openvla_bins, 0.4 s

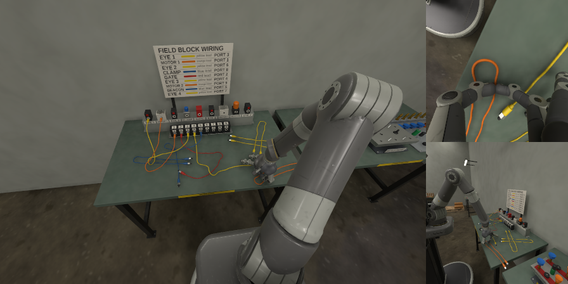R 266 184 933, -3 57 82, -57 -68 46, 0, tips 0 -14 158, 30 120 162, 0 6 160, -30 119 162. Base. Head -8 47. Camera 815, 0 -68 -73

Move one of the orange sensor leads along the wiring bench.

128 116 116 142 119 135 0 128 129 128 128 123 131 128 128 128 128 119 133 128 128 128 128 128
